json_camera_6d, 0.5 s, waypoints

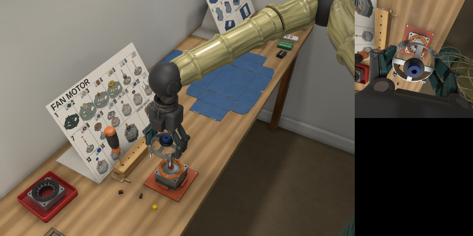R -32 77 1014, -2 74 67, 86 35 -37, 87. Camera 921, 0 -74 -68
{"arm": {"position": [-0.032, 0.077, 1.014], "rotation": [0.510, -0.570, 0.644, 0.860, 0.354, -0.368], "gripper": 0.087}}

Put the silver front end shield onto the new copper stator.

{"arm": {"position": [-0.019, 0.096, 1.049], "rotation": [0.511, -0.575, 0.639, 0.859, 0.349, -0.373], "gripper": 0.070}}
